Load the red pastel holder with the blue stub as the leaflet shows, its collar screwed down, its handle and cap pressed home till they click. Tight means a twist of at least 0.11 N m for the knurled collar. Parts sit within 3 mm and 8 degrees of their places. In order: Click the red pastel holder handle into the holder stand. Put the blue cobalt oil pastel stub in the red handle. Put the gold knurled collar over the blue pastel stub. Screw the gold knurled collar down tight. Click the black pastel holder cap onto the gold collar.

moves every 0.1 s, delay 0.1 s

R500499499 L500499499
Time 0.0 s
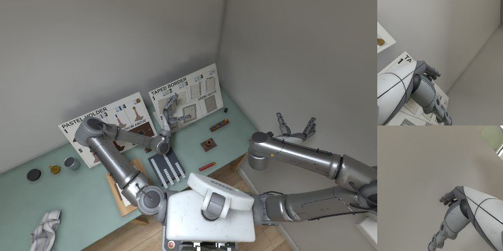C561 R603676356531509595595493469104t509490633i525612635m507613635r489613631e626639278 L490722399582485555555542428104t509510633i525388635m506387635r489387631e394697349

R500498499 L500498499
R500495499e499496501 L500495499e500496500
R501491498e499491502 L500490499e501492501
R501487498e499485502 L501486499e501487501
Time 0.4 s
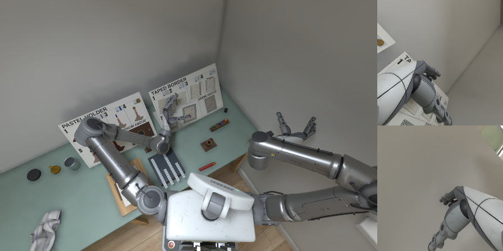C561 R603675356531509595595493469104t509490633i525612635m507613635r489613631e626639278 L490721399582485555555542428104t509510633i525388635m506387635r489387631e394696349

R500483498e499482502 L501483499e501484501
R500479499e499480501 L500479499e501480500
R500475499e500479500 L500475499e500477499
R501473499e501479499 L500472498e499475498
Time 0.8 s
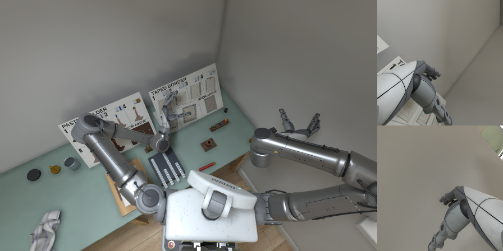C561 R603669356531509595595493469104t509490633i525612635m507613635r489613631e626632278 L490715399582485555555542428104t509510633i525388635m506387635r489387631e394690349

R500474498e501478500 L500474498e499476499
R500476498e500478501 L500475499e500477500
R500477499e499478501 L500477499e500479501
R501478499e499478501 L500477499e500479500
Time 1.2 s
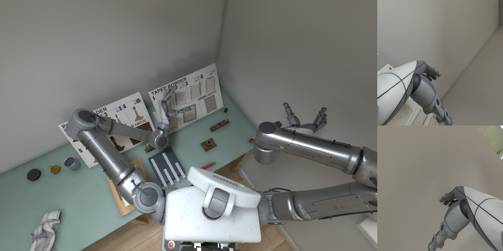C561 R603657356531509595595493469104t509490633i525612635m507613635r489613631e627623277 L490703399582485555555542428104t509510633i525388635m506387635r489387631e393680349

R501477499e499477501 L500477499e500478501
R500476498e499477501 L500477499e501477501
R500478499e499477502 L501478499e501479501
R500479499e499478503 L501479499e501480501
